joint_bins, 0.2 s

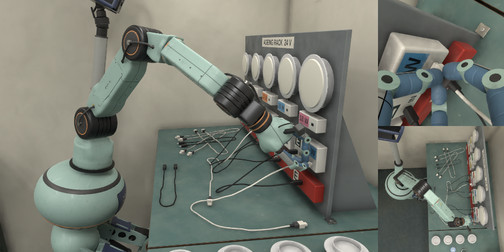R joints 45 29 80 -117 -42 -83, 574 -394 943, 72 0 -70, -70 0 -72, 5, tips 0 -6 141, 12 4 144, -12 4 143. Torso joints 128. Base. Camera 248 -1053 1252, 6 96 -29, 100 -7 -4

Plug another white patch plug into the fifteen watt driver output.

127 129 127 127 128 129 7 128 132 126 123 125 123 133 125 123 128 128 128 128
